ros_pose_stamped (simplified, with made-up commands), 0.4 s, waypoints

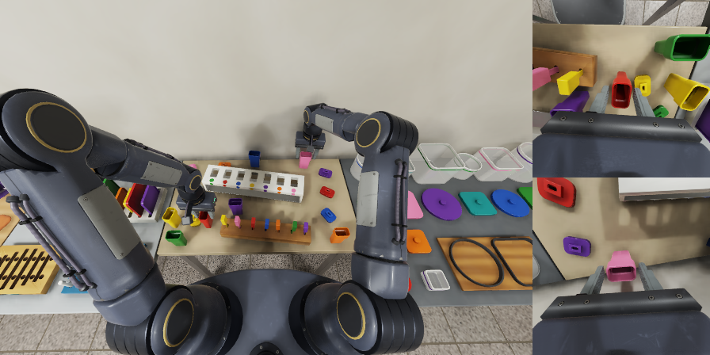R 643 -180 77, 6 0 -100, 11 99 0, 62. L 371 212 76, 0 0 -100, 7 100 0, 44. Base. Camera 46 -1 748, 58 -1 -81, -1 -100 0
right_pose: {position: {x: 0.6425, y: -0.1802, z: 0.0770}, orientation: {x: 0.056, y: 0.998, z: 0.000, w: 0.031}}
right_gripper: {position: 0.0617}
left_pose: {position: {x: 0.3709, y: 0.2125, z: 0.0761}, orientation: {x: -0.035, y: -0.999, z: -0.001, w: 0.001}}
left_gripper: {position: 0.0437}
base: {forward: 0.0000, left: 0.0000, turn_left: 0.000}

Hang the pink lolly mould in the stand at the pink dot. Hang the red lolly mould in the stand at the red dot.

right_pose: {position: {x: 0.6426, y: -0.1805, z: 0.0768}, orientation: {x: 0.061, y: 0.998, z: 0.000, w: 0.031}}
right_gripper: {position: 0.0437}
left_pose: {position: {x: 0.3711, y: 0.2123, z: 0.0762}, orientation: {x: -0.035, y: -0.999, z: -0.001, w: 0.001}}
left_gripper: {position: 0.0257}
base: {forward: 0.0004, left: 0.0002, turn_left: -0.001}
